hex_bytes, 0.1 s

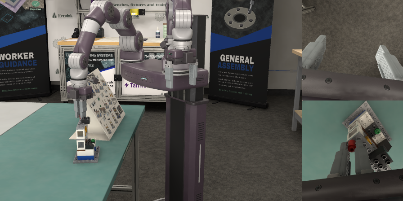R -292 440 1492, 0 100 0, 89 0 -45, 14. L 108 271 1324, 0 100 -1, 84 0 54, 94. Base. Camera 1360, 0 25 97, 100 0 0

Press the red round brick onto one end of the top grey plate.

800800800800800800870800800800800800800000800800800
